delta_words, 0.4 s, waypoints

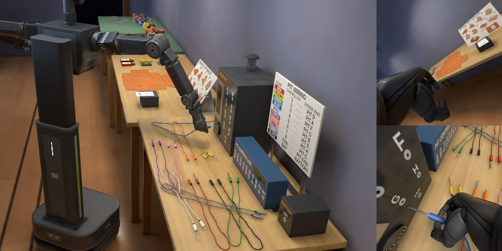R 144 894 1909, 38 70 60, 21 57 -80, 2, tips 14 28 90, 15 47 92, 5 38 53, -8 36 47, -18 35 43. L -865 746 2509, 25 94 24, -69 35 -64, 13, tips 14 -21 91, 14 -58 91, 5 -37 62, -9 -34 56, -18 -33 50. Base. Camera 994, 2 42 91, 100 -5 0

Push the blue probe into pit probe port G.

R right 3 down 2 near 2 cw 1 tipleft 1 close 2t501507498i501492496m500500499r500500501l500500499 L left 1 open 1t500500500i500500500m500500500r500500499l500501499 B500500500
